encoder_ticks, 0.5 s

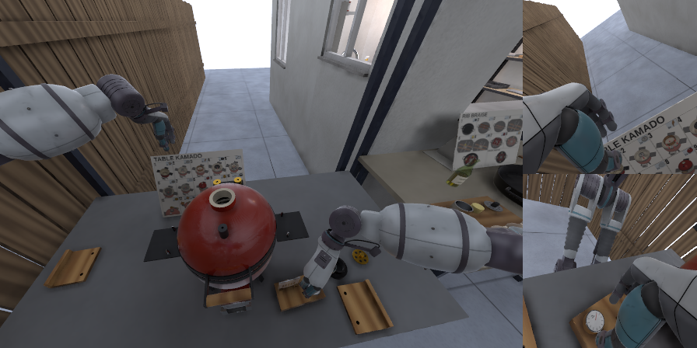R joints 93 50 -104 118 105 -64 -86, 414 -113 77, 1 1 -100, -81 58 0, 33, tips 21 21 153, 21 95 155, 9 55 93. L joints 93 76 -68 104 58 -72 52, 721 521 352, 0 0 -100, -93 -37 0, 34, tips 22 -31 153, 34 -85 154, 9 -85 154. Torso joints 496. Base. Head 12 41. Camera 188 17 731, 74 15 -66, 20 -98 0
3108,2612,861,3389,3240,1325,1065,33,21,21,153,21,95,155,9,55,93,3107,2912,1278,3235,2713,1227,2645,34,22,-31,153,34,-85,154,9,-85,154,496,0,0,2048,2179,2518

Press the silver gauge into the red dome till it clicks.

3100,2614,859,3382,3236,1324,1051,33,21,21,153,21,94,155,9,55,93,3107,2912,1278,3235,2713,1227,2645,33,22,-31,153,33,-85,154,9,-85,154,496,0,0,2048,2178,2518
